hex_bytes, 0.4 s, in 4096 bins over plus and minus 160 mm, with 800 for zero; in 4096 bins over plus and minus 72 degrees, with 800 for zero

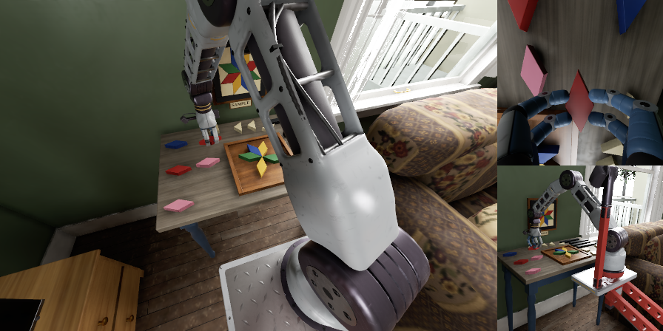R -167 485 557, 0 100 1, -37 -1 93, 25, tips 18 -22 131, 18 20 131, -18 19 131, -18 -20 131. Camera 541, 0 76 64, 100 0 0

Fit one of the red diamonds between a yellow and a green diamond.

4D63C07BB80580270EEAC800800800800800800800800800800800800
